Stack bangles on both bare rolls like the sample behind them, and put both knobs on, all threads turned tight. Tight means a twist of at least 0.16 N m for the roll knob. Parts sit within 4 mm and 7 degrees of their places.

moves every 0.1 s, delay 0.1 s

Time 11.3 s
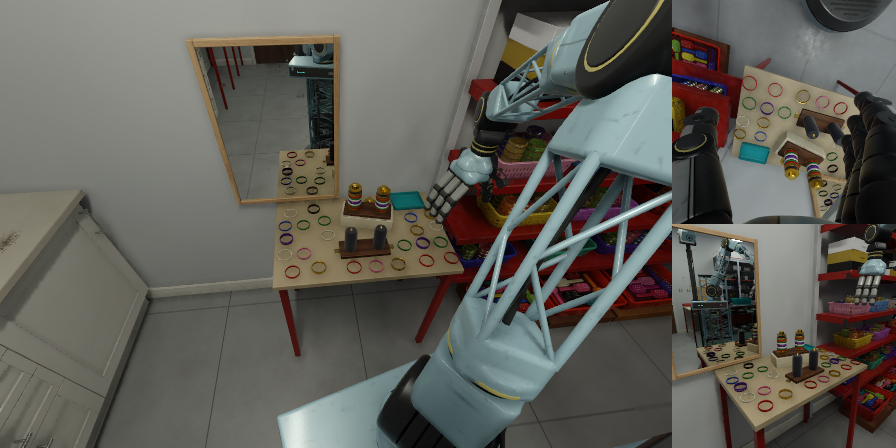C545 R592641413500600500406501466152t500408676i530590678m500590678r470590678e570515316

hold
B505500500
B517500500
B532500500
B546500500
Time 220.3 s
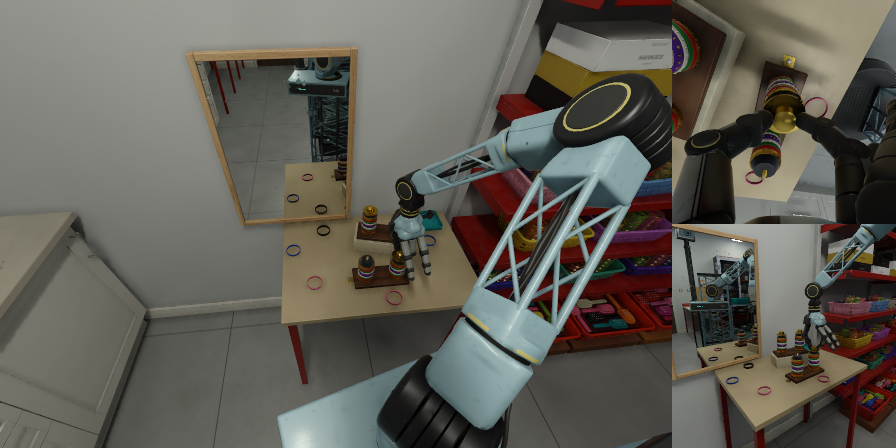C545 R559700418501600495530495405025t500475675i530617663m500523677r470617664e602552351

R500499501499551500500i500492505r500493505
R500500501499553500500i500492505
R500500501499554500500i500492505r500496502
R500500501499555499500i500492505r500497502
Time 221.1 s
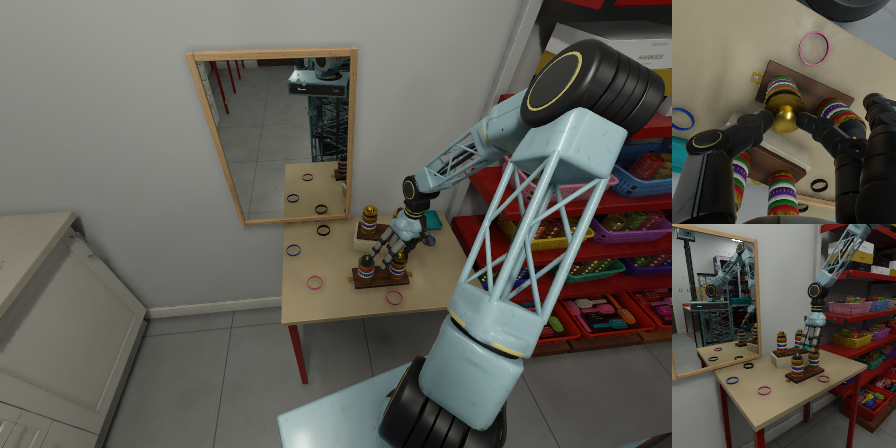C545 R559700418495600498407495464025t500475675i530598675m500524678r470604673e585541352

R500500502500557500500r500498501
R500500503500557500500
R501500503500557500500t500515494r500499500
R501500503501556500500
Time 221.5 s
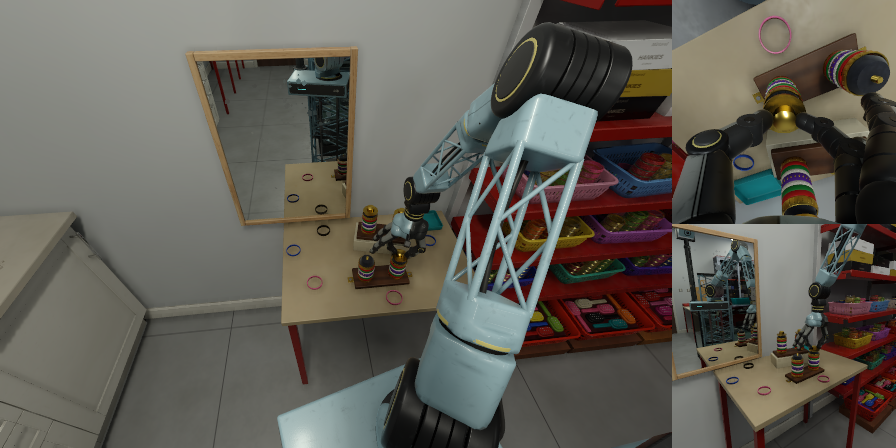C545 R559700417496600501410496543025t500475676i530597676m500523678r470601674e572536353

R502500503501551500500t500516494m500475490r500498501
R503500503501543500500r500497501
R503500502501533500500
R503500502501523500500
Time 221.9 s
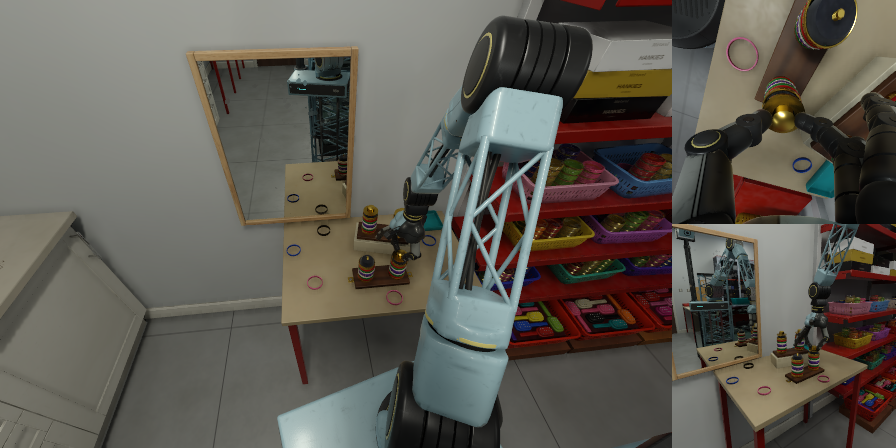C545 R559700417497600504457495590025t500474676i530597676m500522678r470598675e560534354

R503500502501513499500m500477490r500497501
R503500502501506499500
hold
hold
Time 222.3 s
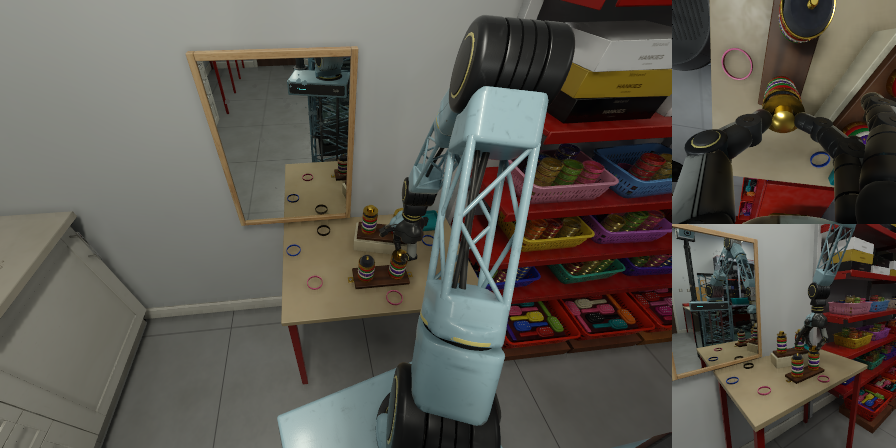C545 R559700417499600504473496596025t500474676i530597676m500522677r470595676e555533355

Rt500512496m500485495
R504500502501500500500t500503499m500496499
Rt500499500m500501500
hold
Rt500499500m500501500
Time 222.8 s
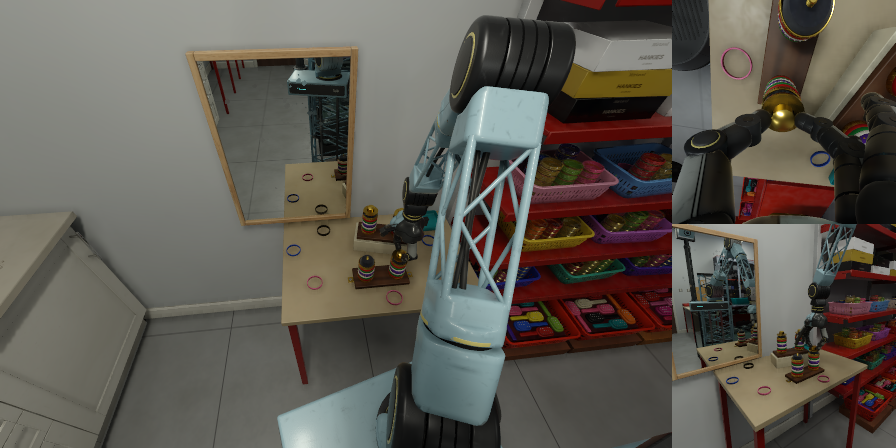C545 R559700418499600504473495596027t500473676i530597676m500523678r470595676e556533355

Rt500499500m500501500
Rt500496500m500504500
Rt500491500i500511494m500508500r500513494
Ri500516490m500510500r500517491
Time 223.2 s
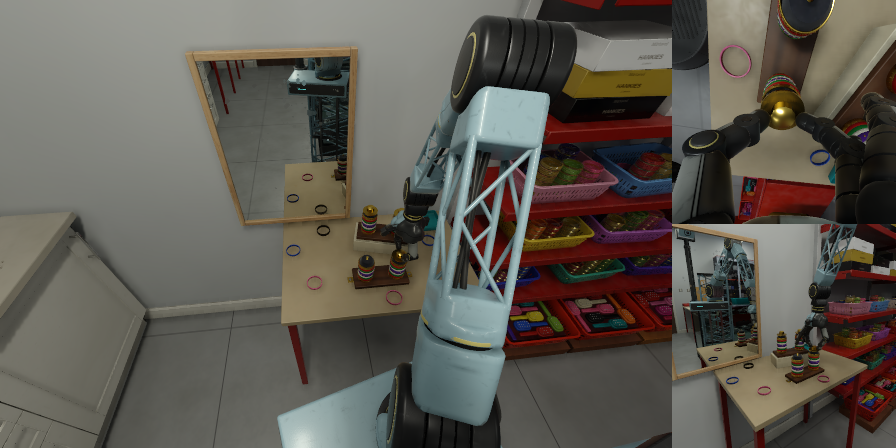C545 R559700418499600505473495596035t500469676i530599675m500527678r470597675e556533355

Ri500516490r500517490
Ri500515489r500515490
Rt500499500i500513490r500514490
Ri500510492r500510492
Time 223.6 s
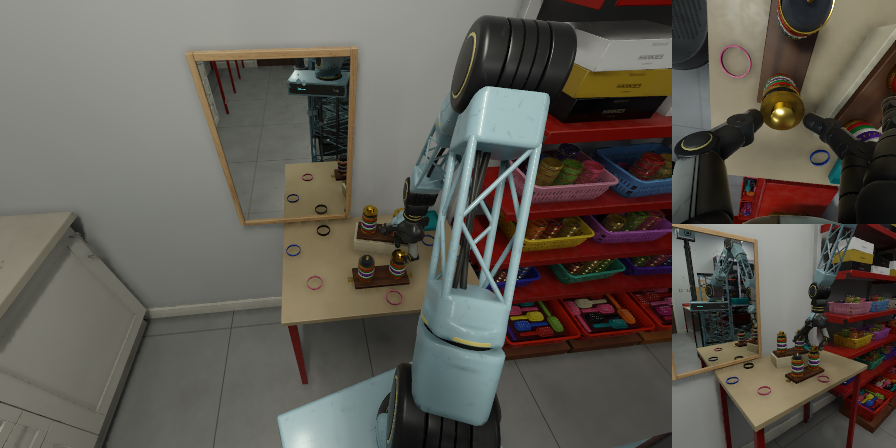C545 R559700418499600505473495596048t500463676i530619662m500534678r470618663e556533355

Rr500503497
R500500501500493500500r500503497
R500500501500474500500r500504496
R500500500500455501500r500507494
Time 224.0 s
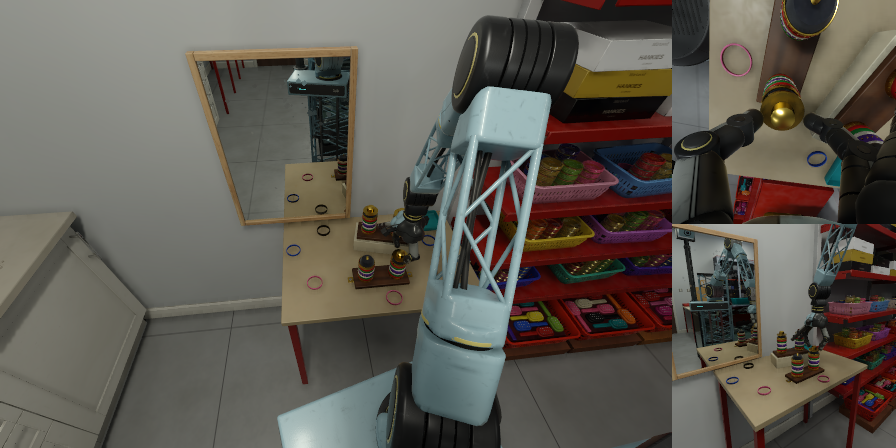C545 R559700418498600504458495591048t500463676i530624657m500534678r470618663e558534355

R501500500500446501500
R501500501500444501500r500505496
R499500501500444501500r500502498
R499500501500444501500e537511496
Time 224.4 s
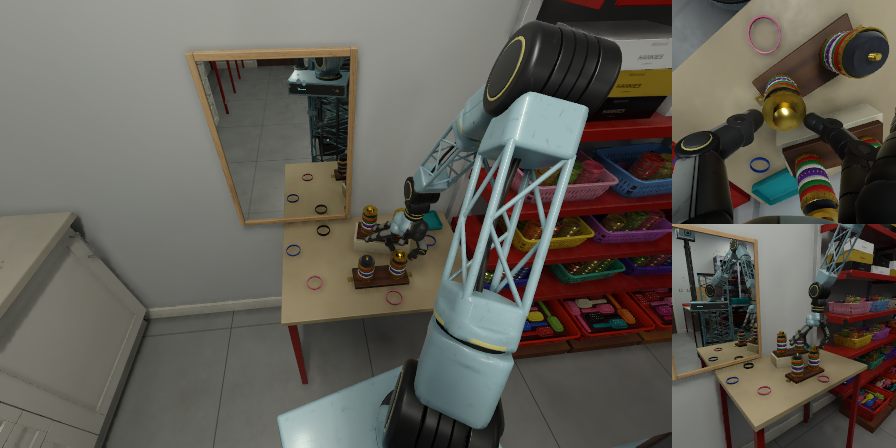C545 R559700418495600501406495533048t500463676i530624657m500534678r470624658e573537353

R500499501501445501500
R500500501501445501500
R499500501500445501500
R499500500500445500500
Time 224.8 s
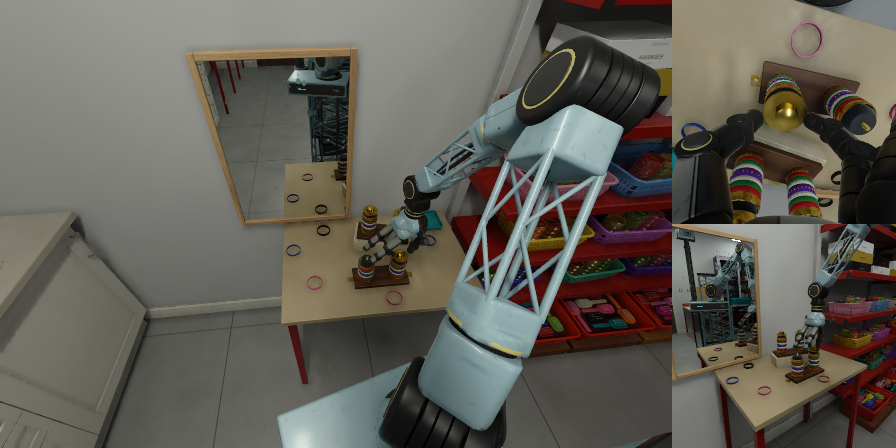C545 R559700418495600498411495455048t500463676i530624657m500534678r470624657e586542352

R499500500500446500500
R499500499501447501500
R499500500500447501500
R500500500500447500500t500502500m500499500
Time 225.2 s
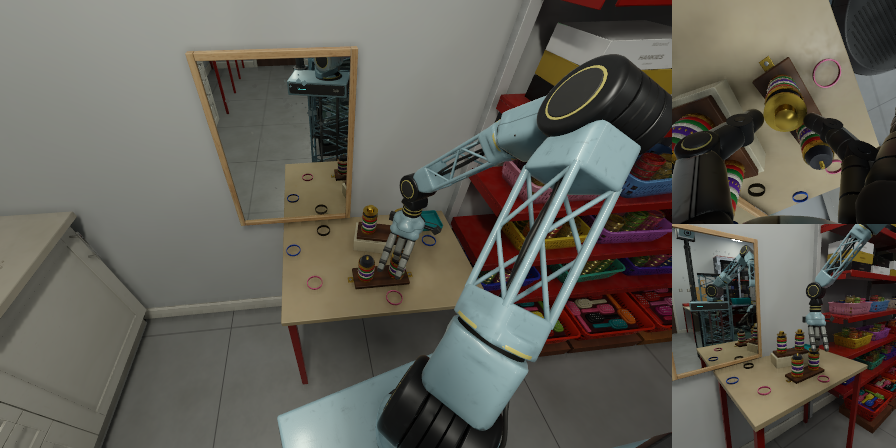C545 R559700418498600495460495409048t500463676i530624657m500534678r470624657e594546351

R499500500500448500500t500506500m500495500
R499500499501450500500t500509500m500492500e520514498
R499500499501467501500t500511500m500489500
R499500500500487500500t500512500m500489500
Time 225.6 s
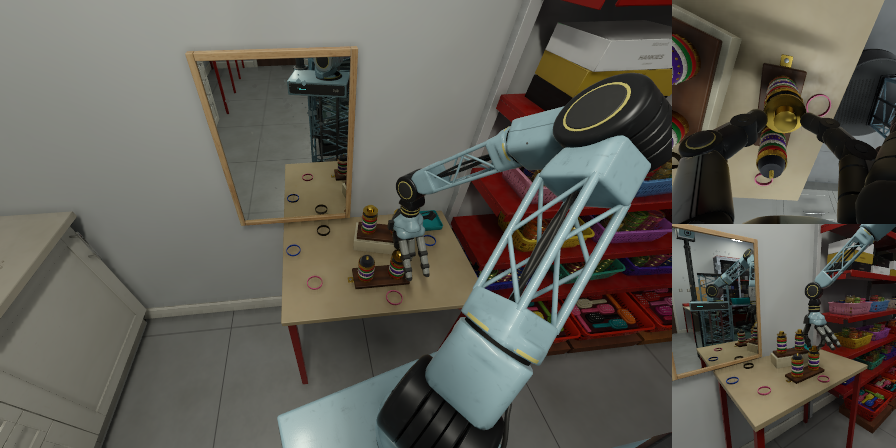C545 R559700418501600496534495406033t500471676i530624657m500527678r470624657e603553351

R499500500500498500500t500502499m500497499
Rt500504498i500496503m500491497r500496503
Rt500509496i500493506m500481493r500493506
R500501500500503500500t500514494i500492506m500475490r500493506
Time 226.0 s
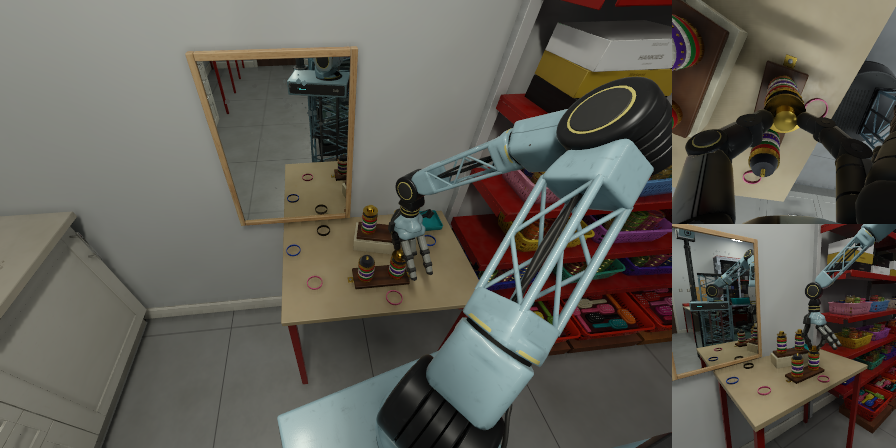C545 R558700418502600496536495407025t500476675i530621660m500524678r470621660e603553351

R500500501500519500500t500513495i500492506r500492506
R500500501499538500500t500515495i500492506m500474490r500492506
R500500501499550500500i500492505r500492506
R500500501500554499500i500492505r500492505
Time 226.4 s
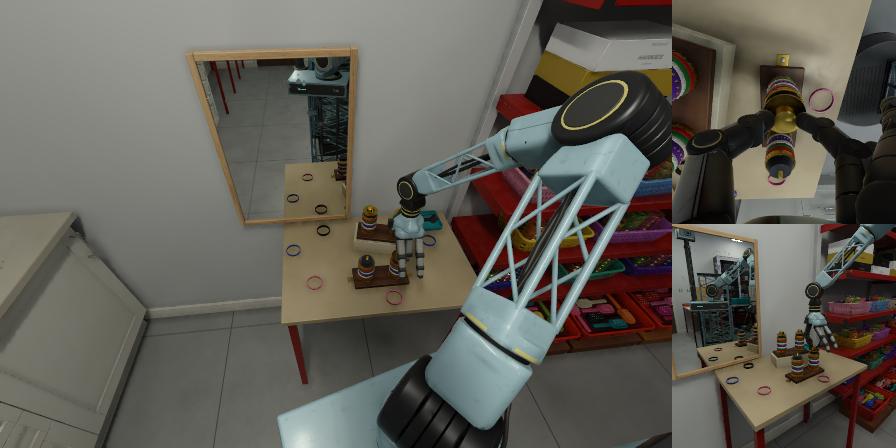C545 R559700418499600495492495400024t500477674i530611667m500524677r470612667e599550351

R500500501500554499500i500492505r500492505
R500500501500554500500i500492505r500492505
R500500502500555500500i500492505r500492504
R500500502500555500500i500492504
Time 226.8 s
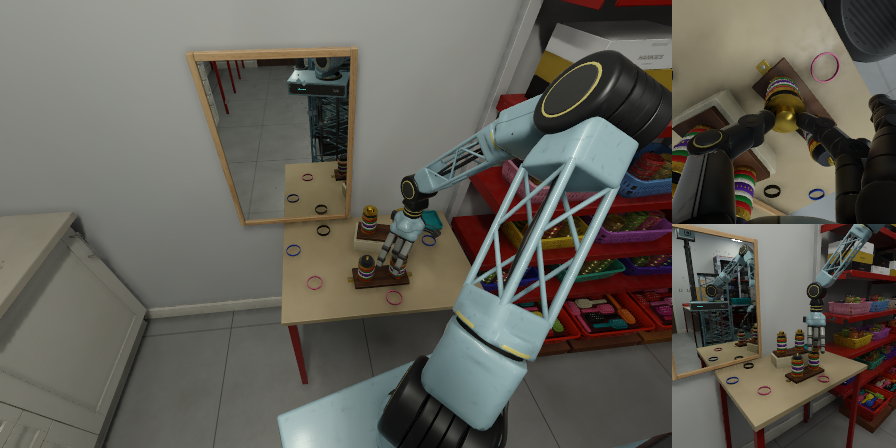C545 R559700418496600497432495427024t500478674i530603673m500525678r470604672e591545352

R500500502500555500500
R500501502500556500500t500513495r500496502
R500501503500556500500i500497501r500496502
R500501503500557500500
